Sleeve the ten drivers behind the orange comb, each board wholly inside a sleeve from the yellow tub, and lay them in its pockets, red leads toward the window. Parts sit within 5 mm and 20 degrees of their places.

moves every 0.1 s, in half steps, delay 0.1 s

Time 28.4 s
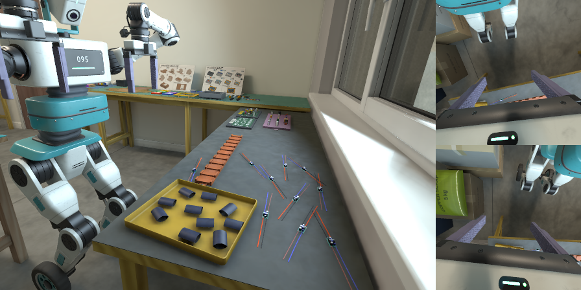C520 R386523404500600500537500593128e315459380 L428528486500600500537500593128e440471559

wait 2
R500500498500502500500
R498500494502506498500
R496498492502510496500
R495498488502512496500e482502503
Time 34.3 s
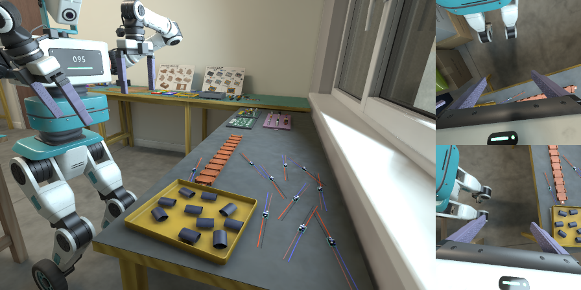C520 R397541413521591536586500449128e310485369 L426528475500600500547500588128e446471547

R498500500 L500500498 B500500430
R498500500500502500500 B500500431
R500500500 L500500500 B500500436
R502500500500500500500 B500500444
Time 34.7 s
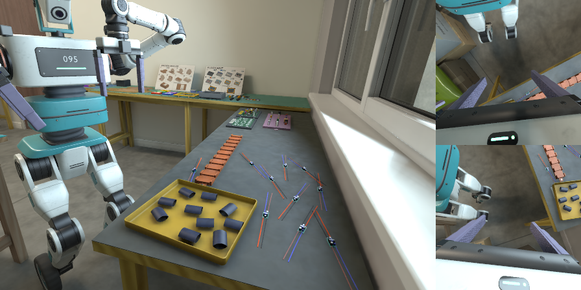C520 R376541402529591531573500432128e282485378 L418528456500600500565500576128e453471522

B500500455
B500500468
Re502492502 L502500502 B500500483
R502500502 B502500496
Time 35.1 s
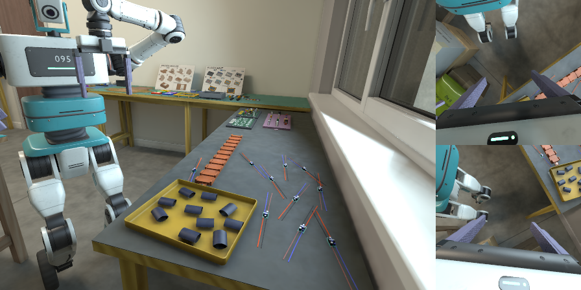C520 R361541398533591527563500422128e265485387 L410528445500600500575500566128e454471505

B509500504
B519500509
B529500512
B537501516
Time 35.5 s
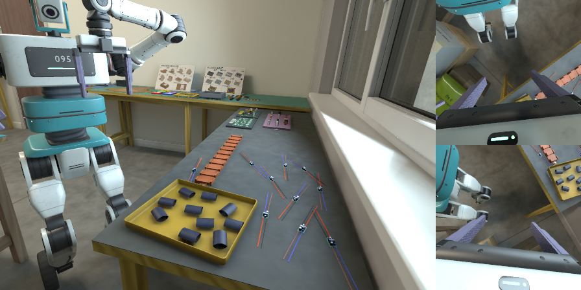C520 R364541395533591527563500422128e268484384 L413528443500600500575500566128e457471503

B545501519
B553501522
R502502498 B559501524
B562501526
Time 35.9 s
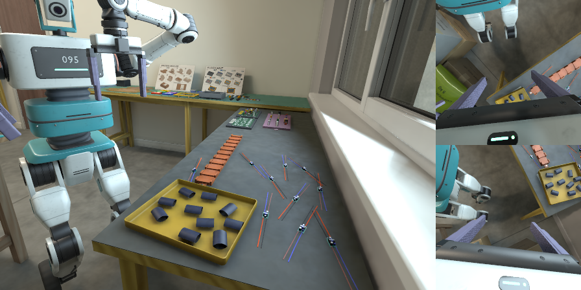C520 R383541383531591528567500426128e288484366 L430528433500600500571500570128e470471496

R502500500500498500500 L502500502 B565502527
B567502528
B568502529
B566502528
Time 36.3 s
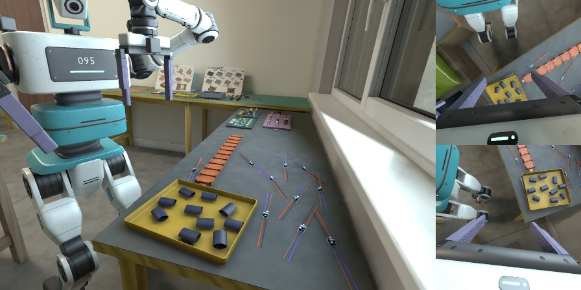C520 R413541366529591531574500433128e319484341 L455528421500600500565500576128e490471486

B563502527
B559501525
B554501523
B548501520
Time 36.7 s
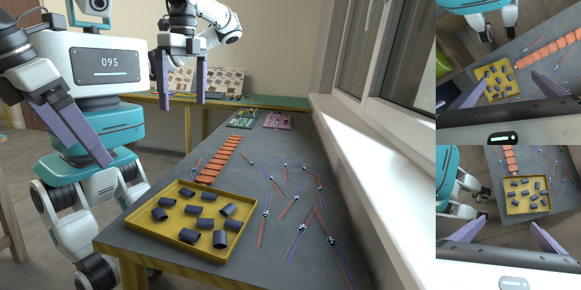C520 R444541352526591534579500439128e352484320 L481528410500600500558500581128e510471479

B540501517
L498500500 B531500513
B522500509
B513500505
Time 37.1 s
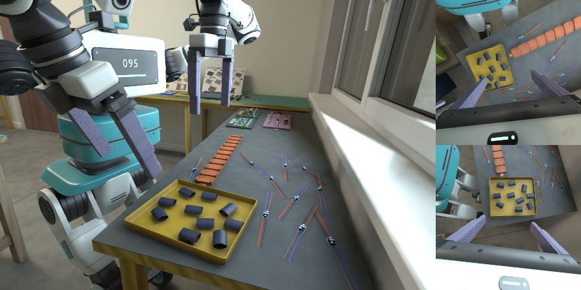C520 R464541345524591535582500443128e374484308 L498528404500600500554500584128e523471474

hold
hold
hold
hold
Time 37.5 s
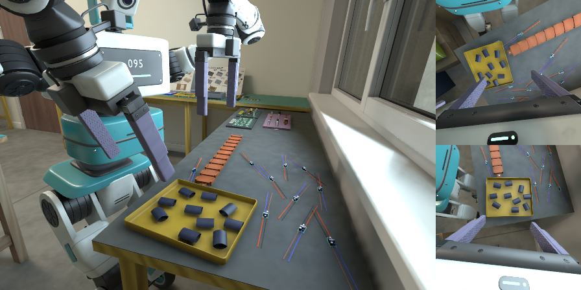C520 R467541344524591535583500444128e378484305 L501528403500600500553500585128e526471473

hold
R506500502 L498500498500496500500
R518500505502500498500 L494500496500486500500
R547500512506500496500 L485500487500466500500
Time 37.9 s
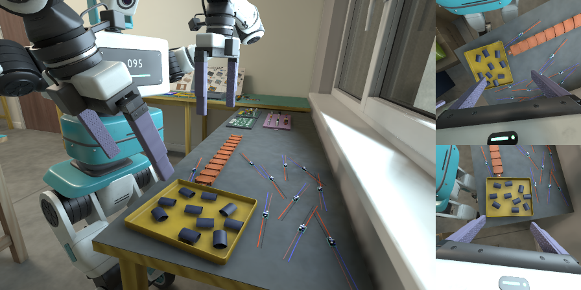C520 R468541344524591535583500444128e378484305 L500528403500600500552500585128e525471473

R575500517510500494500 L475500481500446500500
R603500525512500491500 L467500472500426500500
R623500532515500489500 L461500468500412500500e471462467
R631504532517502489500 L458500466500406500500e465458466
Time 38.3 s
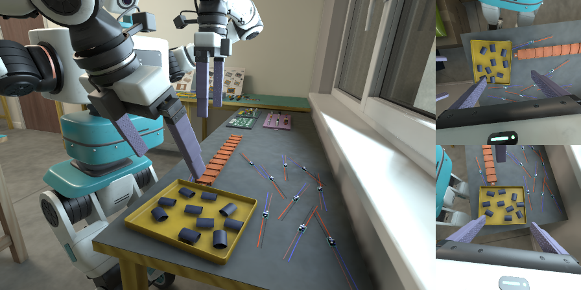C520 R483541347527587541583500444128e391481305 L495528399500600500516500599128e523467468

R633508532517502487460 L458502466500404500500e465462466
R635526532517502485460 L458510466500404500500e466468464
R635550532517502487460 L458522464498404500500e464470464
R633578532517502487460 L458548464498404500500e464478458
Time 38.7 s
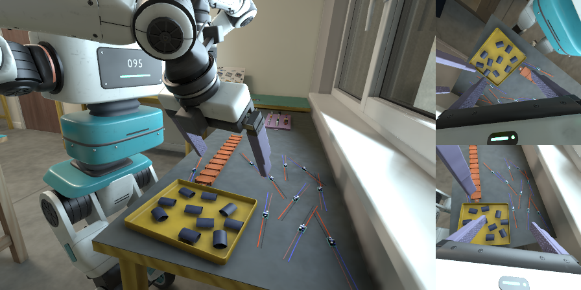C520 R512544355534579551583501444122e415484308 L486529391500600501446500584128e515459460

R623590530515502487460 L459566468498410500500e472492455
R575562517508502490460 L475548481498444502500e499518468
R526522505502502496473 Le529544485
Le540556492
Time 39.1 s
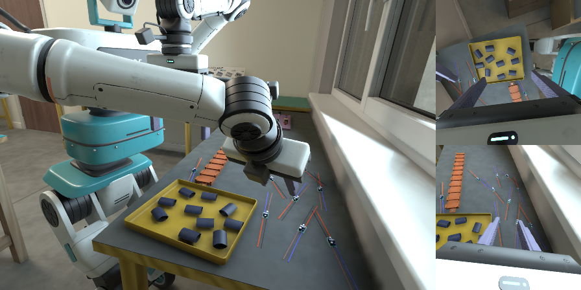C520 R536559361539571559583501444042e435498315 L478540385500600501408500539128e510457451

Le549578486
L502502498500500500500e539572486
Le527564481
R506504502500500498500 L496506498500494500460e521562479
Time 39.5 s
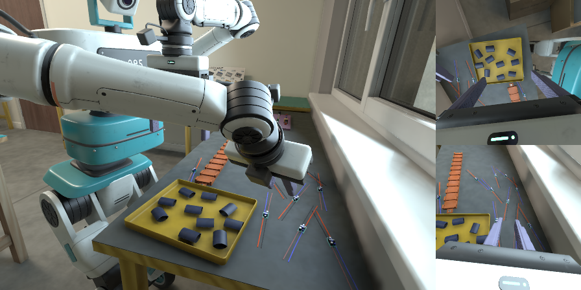C520 R536560361540570559582501443034e435499315 L478540385500600500408500538128e518470449

R540544510506500496500 L483546485500460500460e505548470
R573582517510500494500 L467590472500424500460e490544454
R567590517508500494500 L460608466500410500460e482544447
R547572512504500494500 L459608468500412500460
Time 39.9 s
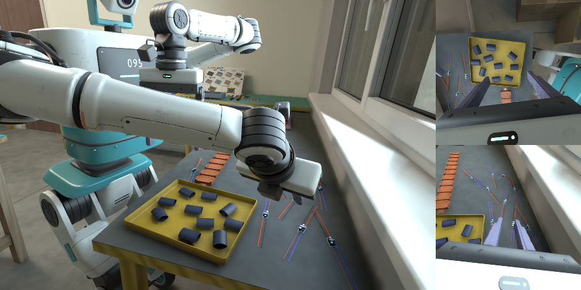C520 R544568363541567562583501444034e443507320 L474550382500600500400500510096e519482442

R526546507502502496500 L465602474500424500460
R512530503 L473592479498440500460
R504514500 L483574485498458500460
R502504500 L490556492498476500473
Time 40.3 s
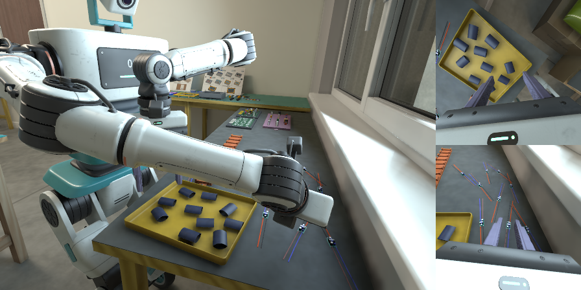C520 R551580365543565563582500443034e449517328 L467573376500600500411500454071e514491432

R500502498500500500500 L496534498498490500500
L498516498
R500500500 L500506500500500500500
hold
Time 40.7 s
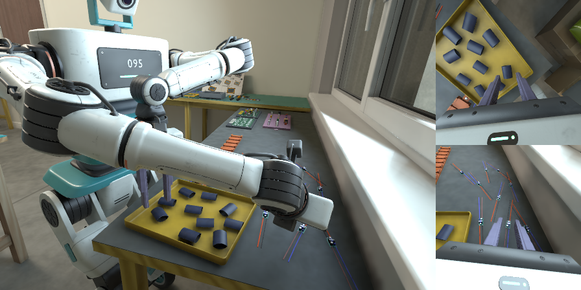C520 R551581364543565563582500443034e449518328 L465581375500600500417500444044e513495429

hold
hold
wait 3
R502502502500500500488
R504504504
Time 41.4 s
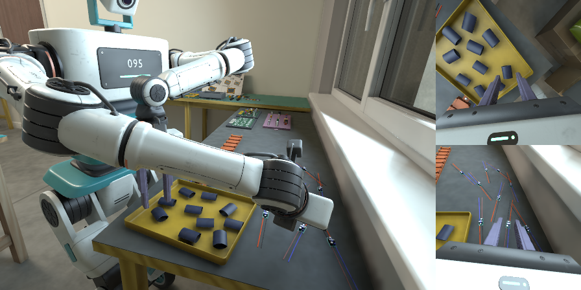C520 R551580365543565563582500443034e449518328 L465581375500600500417500444044e513495429

R508510508
R509518512
R511526513500498500500
R512530511
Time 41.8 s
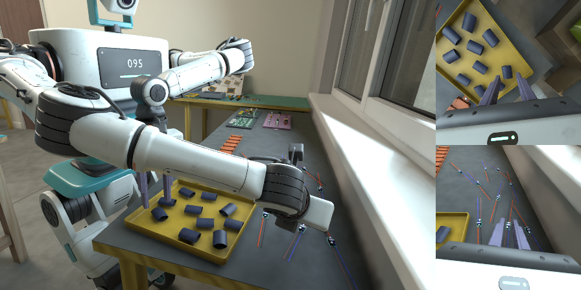C520 R553583367543565563583500444022e451519331 L465581375500600500417500444044e513495429

R508528508
R506522504
R504516500
R502510500
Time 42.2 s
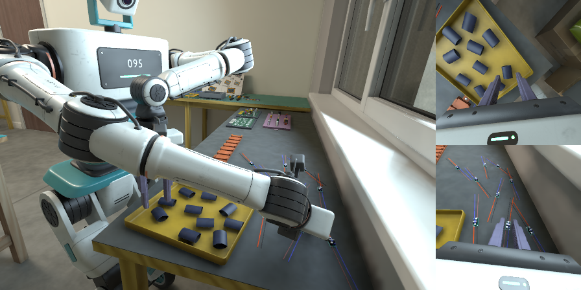C520 R554589368543564564583500444022e454524336 L465581375500600500417500444044e513495429

hold
hold
R500504500 L502506500500500500495
R500502500 L504512500
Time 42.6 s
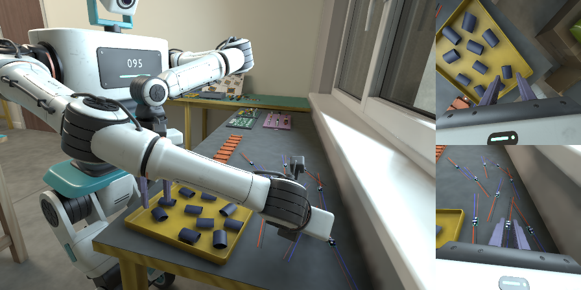C520 R554589368543564564583500444022e455524337 L465581375500600500417500444044e513495429

R500500500 L504524498
R500498500 L504532498
R500496500 L504532500
L502524500
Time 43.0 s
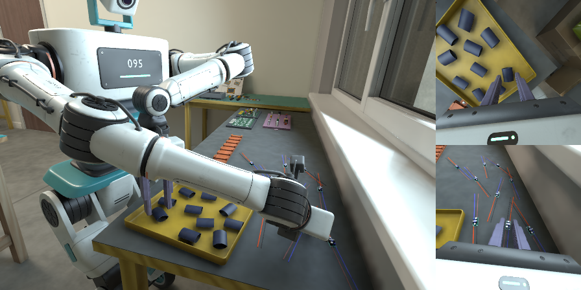C520 R554589368543564563583500444022e455524337 L466587375500600500417500444039e513498429

R500496500 L500512500
hold
hold
R500500500500500500486 L500500500500500500489
hold
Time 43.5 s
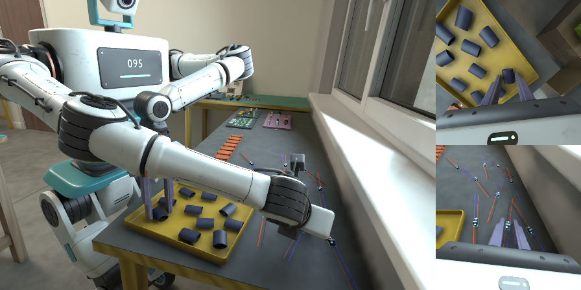C520 R554588368543565563583500444022e454523336 L466589375500600500417500444039e513499429

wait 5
R500500500500500500497 L500500500500500500497
hold
hold
R500494500 L500494500
R500482500 L500484500
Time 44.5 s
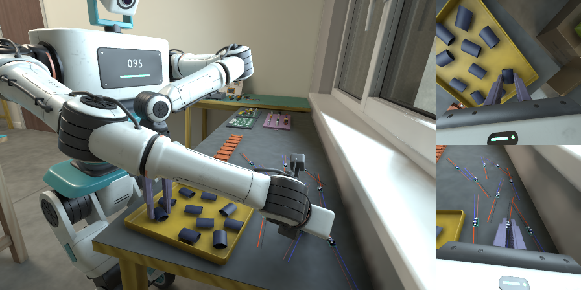C520 R554588368543565563583500444011e454523336 L466589375500600500417500444030e513499429

R496458494 L500468500
R489440485 L502456502500502500500
R471432471 L514456509500510500500
R450438458500502500500e445446429 L527466517498522500500
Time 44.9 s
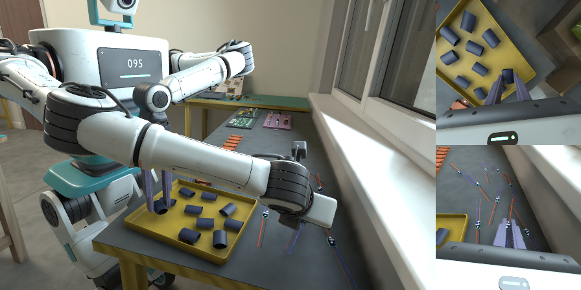C520 R553580367543565563583500444011e452518331 L467583375500600500417500445030e514496430

R420458454498502502500 L551480528498540498500
R396478461498504502500 L568492539496556498500
R377492474498504504500 L584500548496568500500
R366498488498506504500 L596500556496576500500
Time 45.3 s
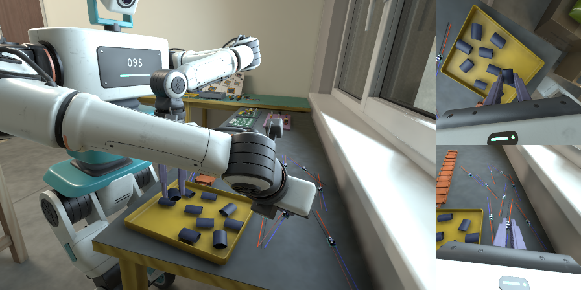C520 R537570357544566561581499442011e434507314 L477578381501600497404500471030e521493440

R366500506496506504500 L601500561494582500500
R369500522496506506500 L599502561494584500500
R382500541496506506500e411458484 L594502554496576502500
R399502555496506506500e436452495 L582500546496566502500
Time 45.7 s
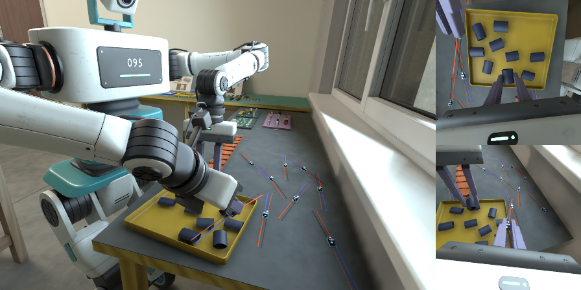C520 R508570358546569556578499437011e408500303 L498578393498600493405500530030e531495465

R421502560498504506500e462466500 L562500535498552502500
R443502559498502504500e482484501 L541500524500536500500
R464502546498502504500e494494500 L521500513500520500500
R481500531e502500500 L510500506500508500500
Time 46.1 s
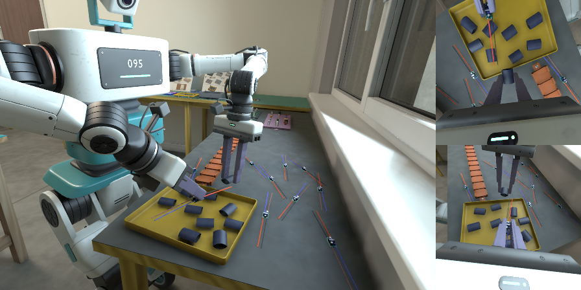C520 R491570370547571552575499434011e398492302 L512578402493599492423500564030e533498479

R493500516
R498502506
hold
hold
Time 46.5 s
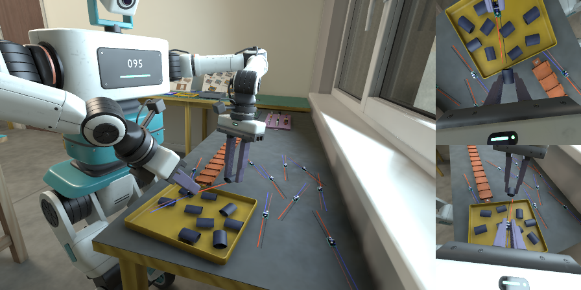C520 R488570374546572551574500433011e398492302 L514578402492599492426500567030e533498480

hold
B499500505
B499500520
B500500538
R502500502 L502500502 B501500552
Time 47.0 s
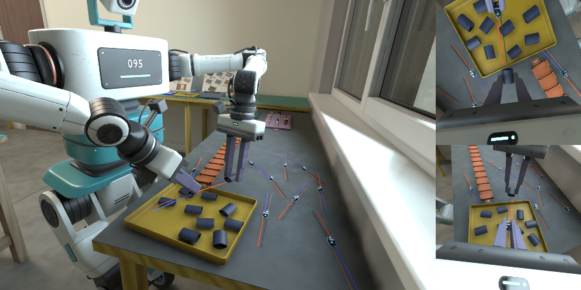C520 R489570376545572553576500435011e401492302 L514578405493599492424500565030e532498483

B500500559
L500500502 B500500559
B500500553
B500500540
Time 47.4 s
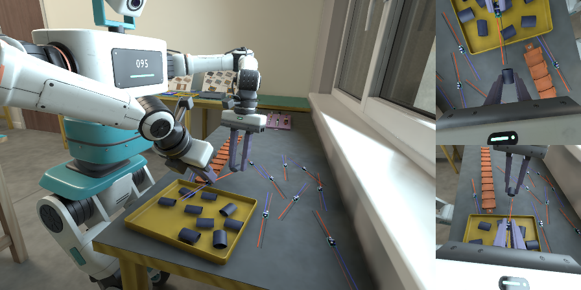C520 R499570390535572560586500449011e424492302 L518578423494599491414500551030e523498503

L500500498 B500500522
hold
R498500498 L500500496
hold
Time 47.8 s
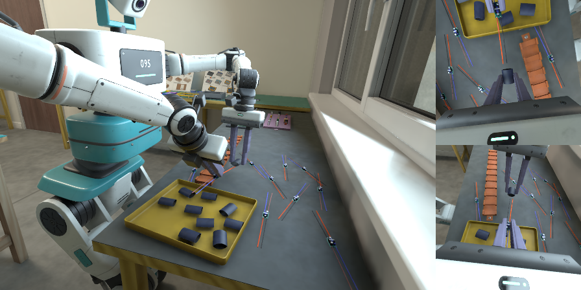C520 R502570397530572562590500456011e435492304 L519578431495599490410500544030e517498511

hold
hold
hold
R500498502
R500496504 L498500498
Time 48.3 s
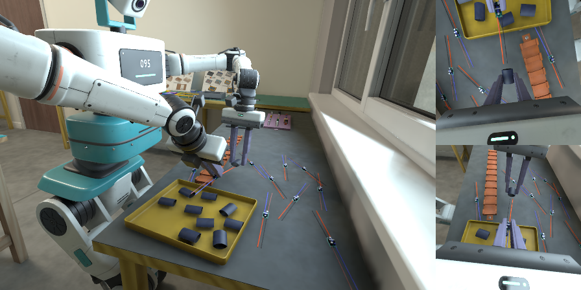C520 R502570397531572562590500456011e435492303 L519578430495599491410500545030e517498510

R500496508500498500500 L496498494
R505498516 L493498484
R513502527 L487498473
R518506535 L482496465
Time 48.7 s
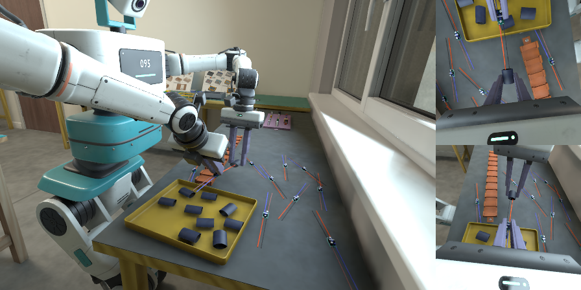C520 R503569399530572562590500457011e437492304 L518578428495599491410500545030e518498509

R520508537 L480496461
R519510533 L484496465
R517510527 L487496471
R511508517 L491496480
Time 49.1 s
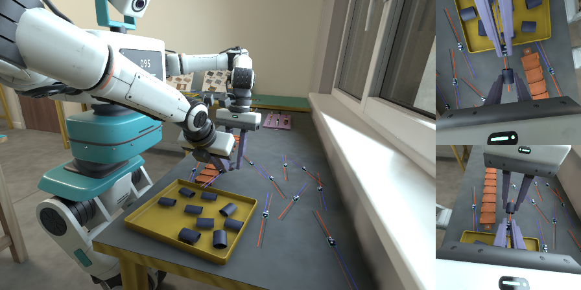C520 R507571407530572562590500457011e446489309 L514577420495599491410499545030e519497501

R506506508 L494498490
R502504504 L498500496
hold
hold
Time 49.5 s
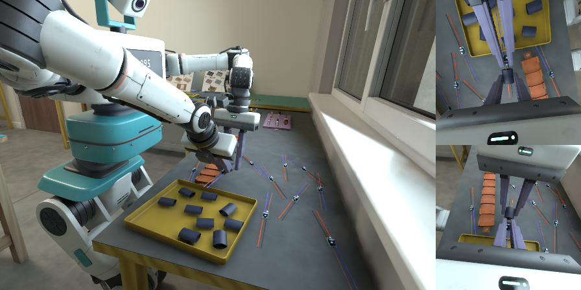C520 R508573409530572562590500456011e450489312 L513576418495599491410500545030e519497498

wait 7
R502500500
R504500504
R506500508
R507500512
